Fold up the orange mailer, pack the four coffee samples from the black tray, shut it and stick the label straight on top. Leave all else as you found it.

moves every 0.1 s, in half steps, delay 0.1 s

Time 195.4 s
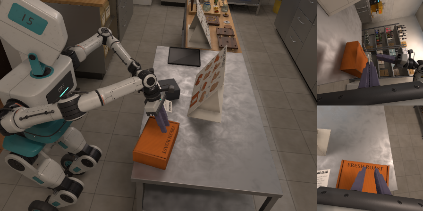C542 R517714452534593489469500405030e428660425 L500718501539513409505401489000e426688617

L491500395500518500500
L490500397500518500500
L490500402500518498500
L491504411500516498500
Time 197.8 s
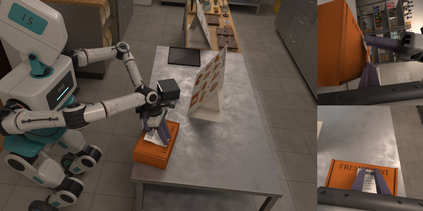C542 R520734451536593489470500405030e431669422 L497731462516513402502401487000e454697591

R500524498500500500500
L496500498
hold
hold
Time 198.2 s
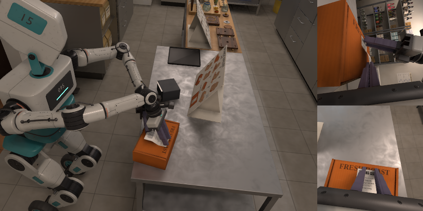C542 R520735451537592489470501405030e431670421 L497731462516512402502401488001e454697591

L502502500500500500500
hold
hold
hold
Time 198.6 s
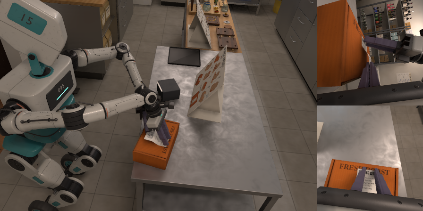C542 R520735451537592489470501405030e431670421 L497731462516512402502401488001e454698591

L502502500502500500513
hold
hold
hold
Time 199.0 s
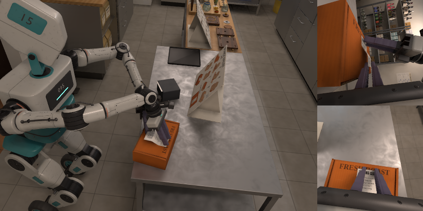C542 R520735452537592489470500405030e431670421 L497731462516512402502401488014e454698591

L502502500
L490498503500502500500
L473494507
R500522498 L456490520
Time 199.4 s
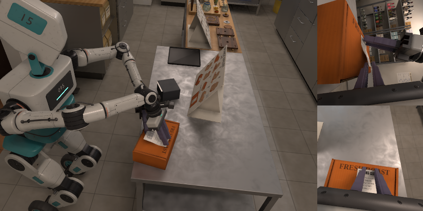C542 R520735452537592489470500405030e431670421 L495731462515512402502401488014e453697591

L450486535
L464478557
L488466575
L500462578
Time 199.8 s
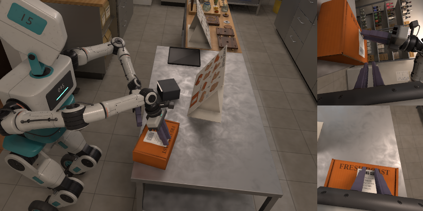C542 R520735452537592489470500405030e431670421 L486726473516513402502401488014e446695601

L503466573
L503476555
L503484534
L502492518
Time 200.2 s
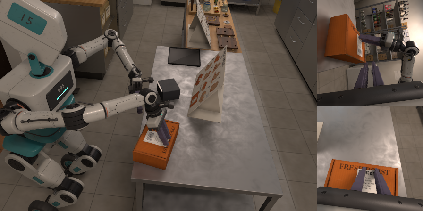C542 R520735452537592489470500405030e431670421 L486719487516512402502401488014e435688611

hold
hold
L504502498
R500520498
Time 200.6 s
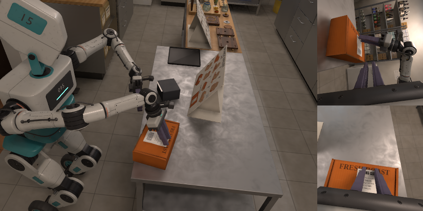C542 R520735452537592489470500405030e431670421 L486719488515512402502401488014e433687612

R496506500
R492488501
R471480507
R448484515
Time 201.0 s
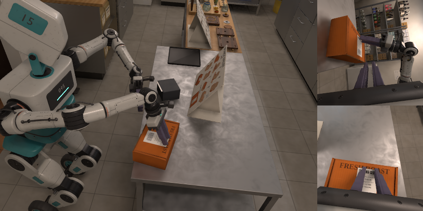C542 R519733452536593489470500405030e431669421 L486719488515513402502401488014e434687612

R450504515
R471522509
R487526505
R494522501
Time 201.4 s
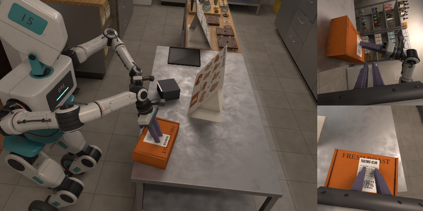C542 R510735455536592489470500404030e428664415 L486719488515512402502401488014e434687612

R498518500
hold
R492504501
R483486504
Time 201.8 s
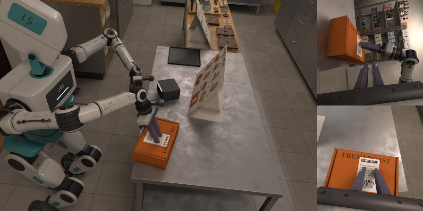C542 R510735455537592489470500405030e428665415 L486719488515512402502401488014e434687612

R469478509
R457484512
R463506512
R479520506
